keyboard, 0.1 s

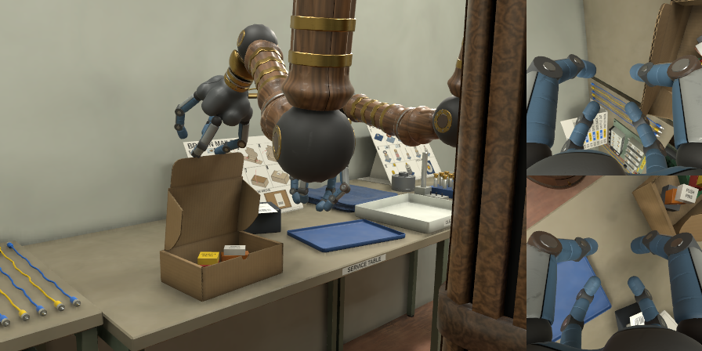R 132 296 1307, -31 91 -29, -80 -7 60, 70, tips 0 -44 179, 45 0 179, 0 45 179, -45 0 179. L -142 125 1183, -46 74 48, 87 47 12, 70, tips 0 43 177, 47 -1 179, 0 -47 179, -42 -4 177. Base. Camera 442, 0 17 99, 100 0 0

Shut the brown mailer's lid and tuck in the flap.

R> x1 L> d4 f2 s4 z6
